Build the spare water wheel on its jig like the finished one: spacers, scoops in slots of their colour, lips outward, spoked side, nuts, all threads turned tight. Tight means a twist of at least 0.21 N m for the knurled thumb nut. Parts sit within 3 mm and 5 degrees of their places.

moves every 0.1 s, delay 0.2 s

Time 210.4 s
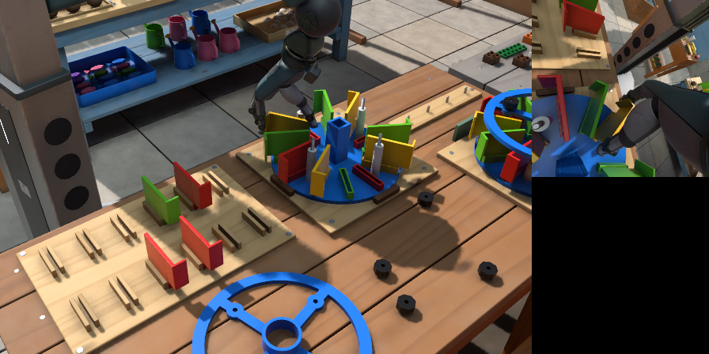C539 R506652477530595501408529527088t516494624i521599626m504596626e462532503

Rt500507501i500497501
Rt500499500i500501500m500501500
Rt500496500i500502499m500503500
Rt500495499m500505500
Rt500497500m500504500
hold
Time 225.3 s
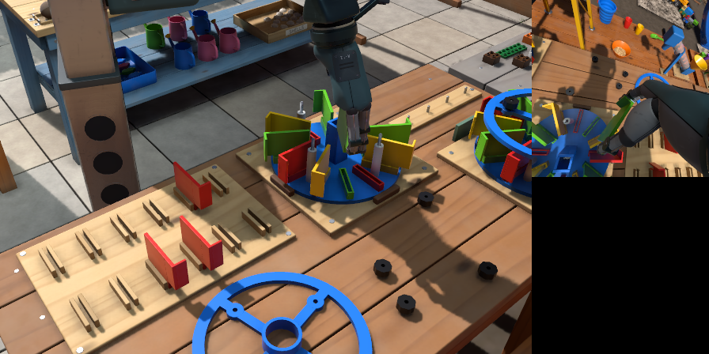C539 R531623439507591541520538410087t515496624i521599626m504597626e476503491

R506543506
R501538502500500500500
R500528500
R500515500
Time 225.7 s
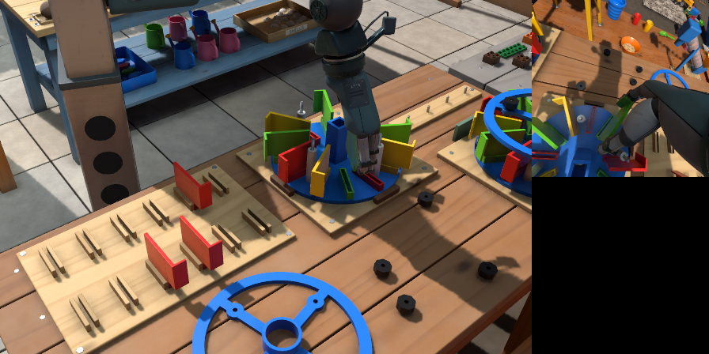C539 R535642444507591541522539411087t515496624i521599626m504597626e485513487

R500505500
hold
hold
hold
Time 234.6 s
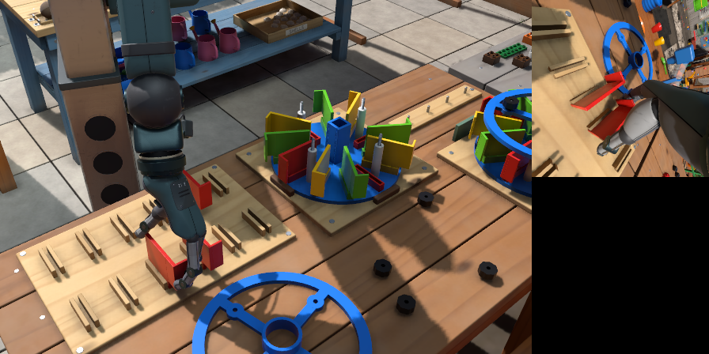C539 R459656396457590496569530434088t515495625i521600626m504597626e452525462

R500466500500499500500
R501451500
R503446500
R509446499500498500500
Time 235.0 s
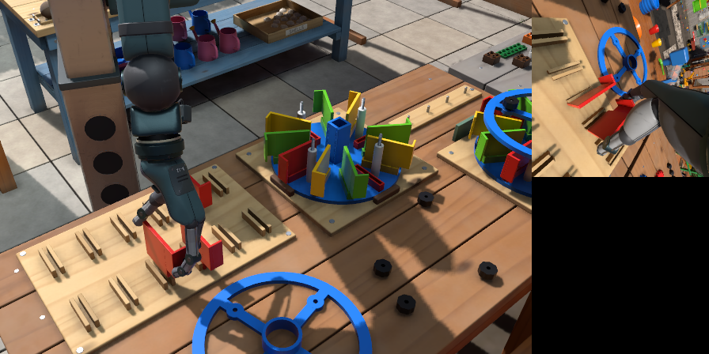C539 R459644396457590495569530434088t515496625i521600626m504597626e451516467

R515451498500497500500
R519466497501496500500
R520483497501496500500
R514495497
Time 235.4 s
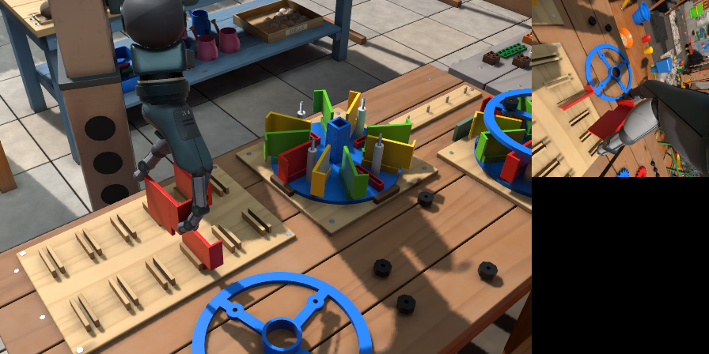C539 R464625395457590493571530437088t515496625i521600626m504597626e451507475

hold
hold
hold
hold
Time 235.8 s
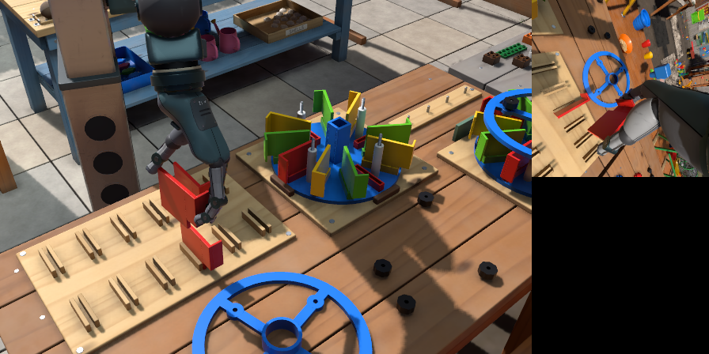C539 R468622394457590493573530439088t515496625i521600626m504597626e453506476

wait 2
B498500503
B492500511
B483500524
R499499500 B474499536
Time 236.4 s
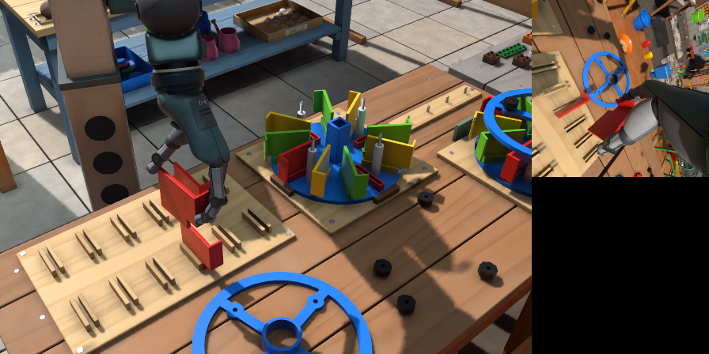C539 R468622394457590493573530439088t515496625i521600626m504597626e453506476

B467499547
B460498556
R501500500 B454497565
B449497572
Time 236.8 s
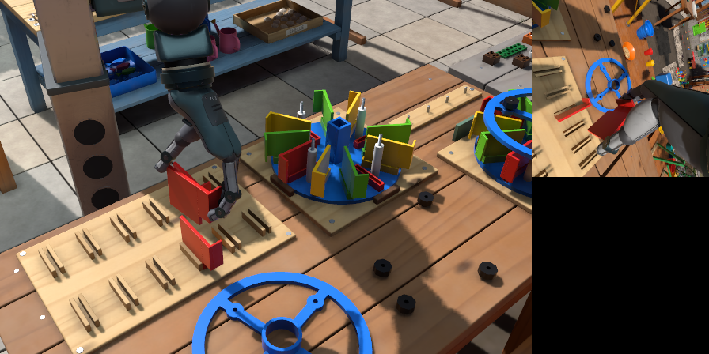C539 R472622396458590489579530447088t515496625i521600626m504597626e449506476

B446496574
R500500500t502518502i498485503 B445496577
B445496577
B446496574
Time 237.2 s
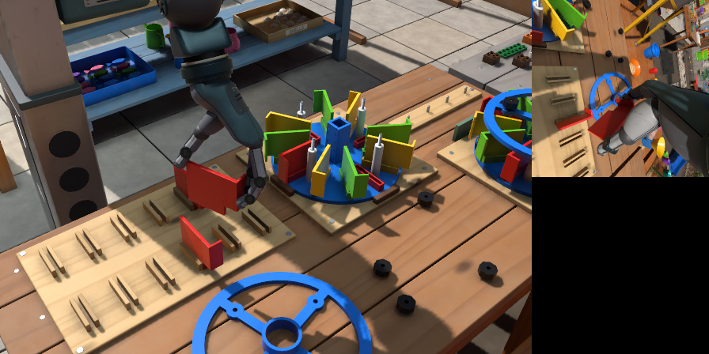C539 R480622401461590480588530464088t515496625i521600626m504597626e441506474

B449496571
B454497565
B459497556
B465498547
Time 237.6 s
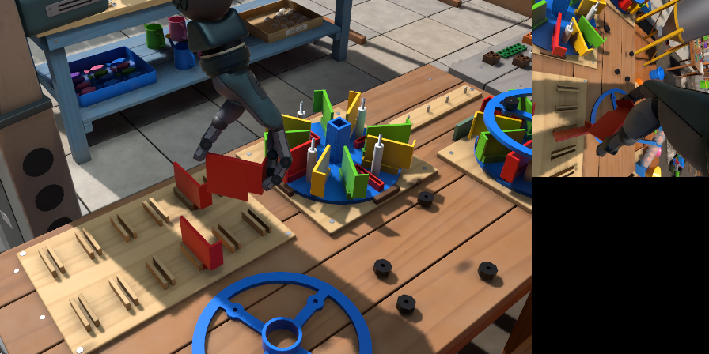C539 R488622408467590471595530487088t516494625i520600626m504595626e430506469

R500500500 B473499536
B482499525
B491499514
R500500500
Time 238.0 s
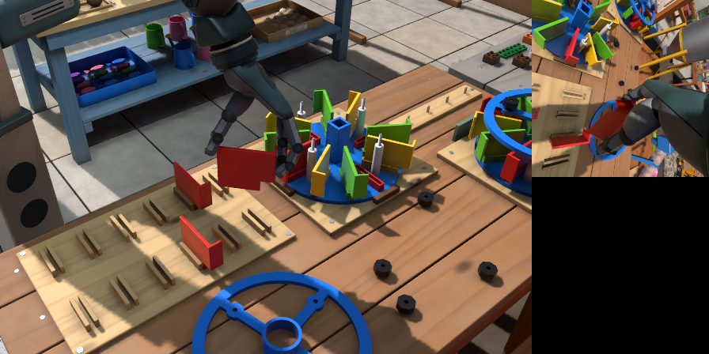C539 R490622412471590467595530500088t516494625i520600626m504595626e426506466

hold
R500500500
hold
Rt500520502i500486502
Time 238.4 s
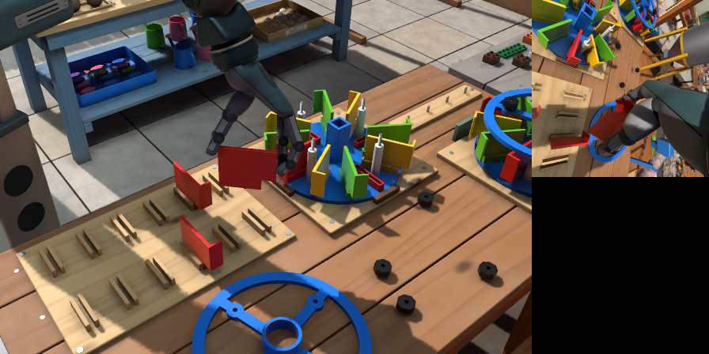C539 R491622413472590467595530501088t516494625i520600626m504595626e426506465

hold
Ri500488502m500499500
hold
hold
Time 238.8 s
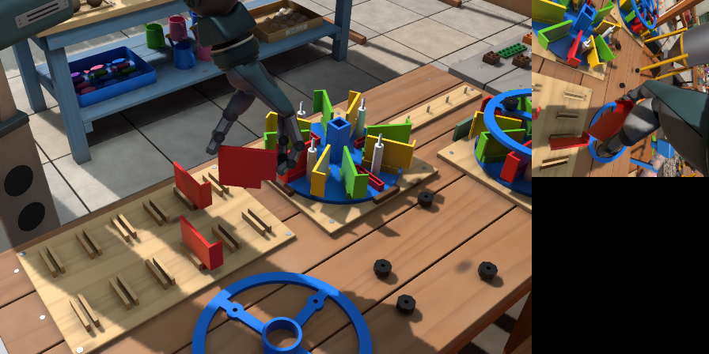C539 R491622413472590467595530501089t515492624i521599626m504594626e426506466

R513500509500496501500 B500500500
R527500519500492501500
R537500528500489502500
R540500533499487502500
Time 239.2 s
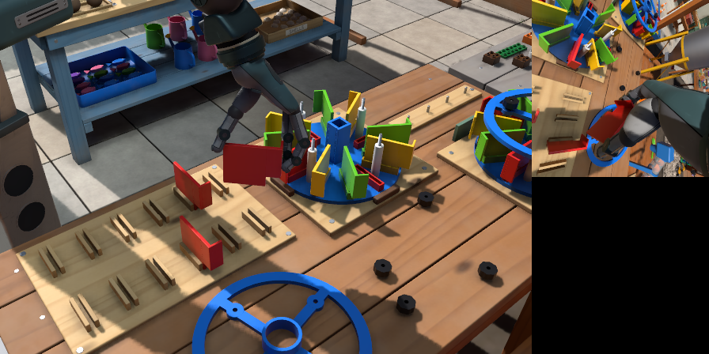C539 R495622416473590466595531505089t515492624i521598626m504594626e427506466

R541499537499486502500
R541499539499487502500
R539500541500487502500
R537500542499487502500
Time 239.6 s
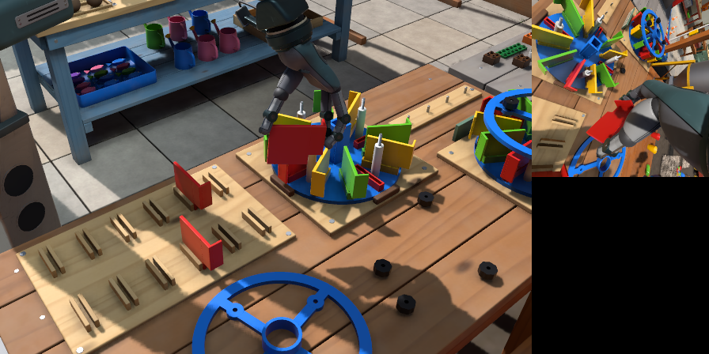C539 R511622429477589460591534522089t515492624i521598626m504594626e435510472

R535500543499487501500
R534499545499488501500
R533500547499488501500
R531500548499488502500t503522503m500499500
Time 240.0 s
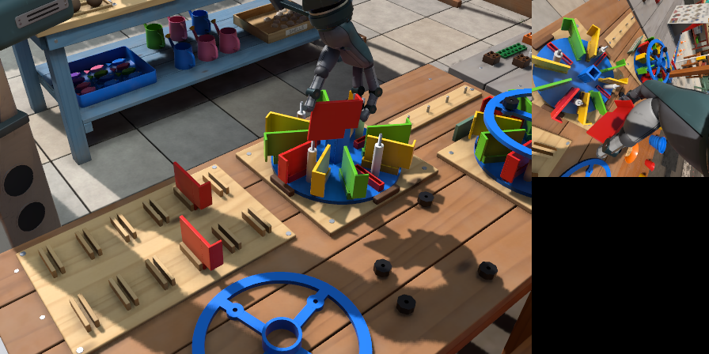C539 R527622447482588455584537539089t515492624i521598626m504594626e442516479

R529500548499488502500
R527500549499488501500
R525502550499488501500
R522506548499489501500
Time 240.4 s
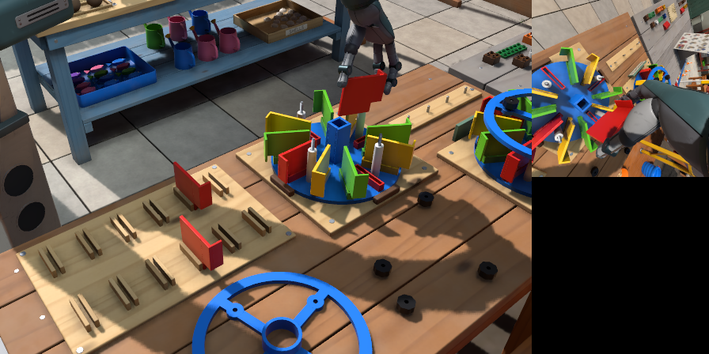C539 R541622469489587451574540555089t516492624i521598626m504594626e450524490

R516519537499491501500
R510531525499494500500
R505539513500497500500
R502541506
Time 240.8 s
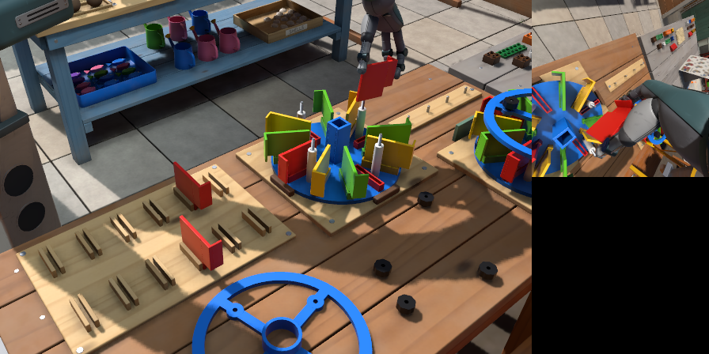C539 R548628484494586449565542563089t516492624i521598626m504594626e455530496

R500536501
R500526500
R500513500
R500504501
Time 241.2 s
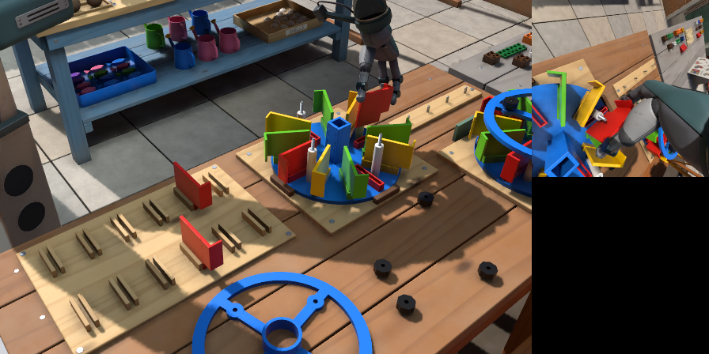C539 R549644486495586449564542564089t516492624i521598626m504594626e459541497

hold
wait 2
R500501500
R500503500500500499500
R500505501
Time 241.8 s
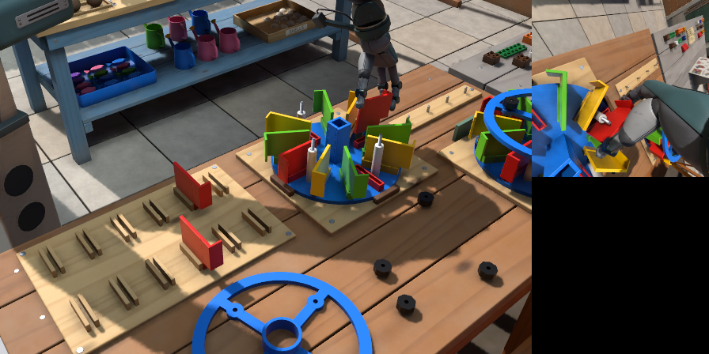C539 R549646486495586449565542564089t516492624i521598626m504594626e459544497

R500505501500499499500
R500504501
R500503501
R501502499
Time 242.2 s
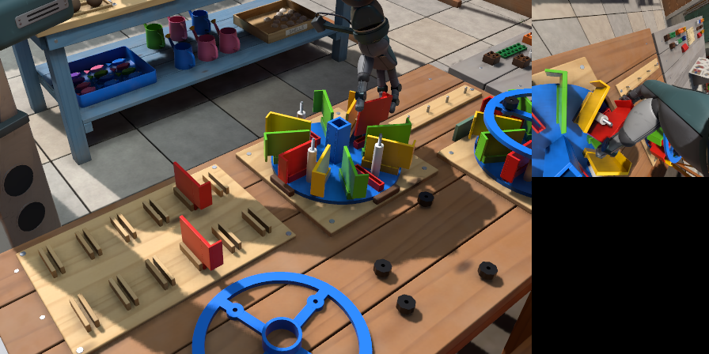C539 R549648486497586449565541564089t516492624i521598626m504594626e459545497

R502501498
R502501497
R501502498500500500500
R501501500
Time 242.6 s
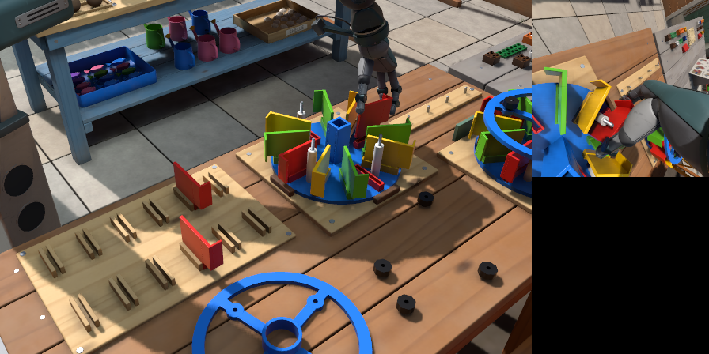C539 R550649486497586449565541564089t516492624i521598626m504594626e460546497

R501501502t500522503
R501501503
R501501503
hold
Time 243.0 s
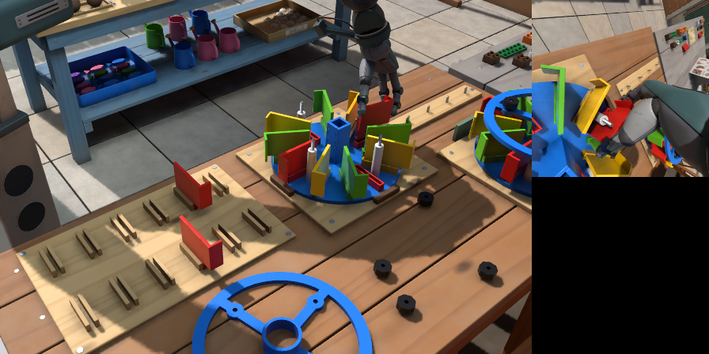C539 R550649486497586449565541564089t515492624i521598626m504594626e460547497

R501501501
hold
R500501500
R499503500t503522503
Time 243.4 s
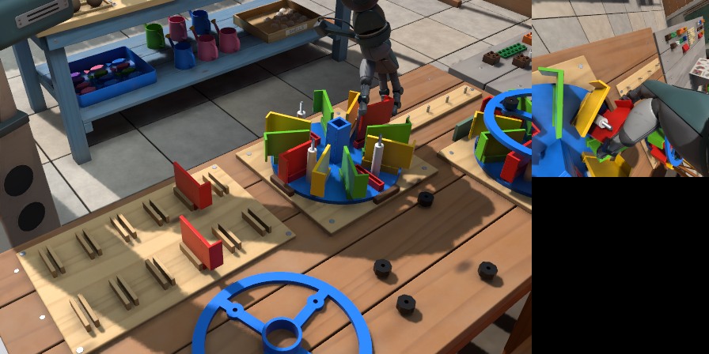C539 R551650487497586449565541564089t514492624i521598626m504594626e460547497

R499505500
R498505500500500497500
R496504500500500494500
R495504501499500492500
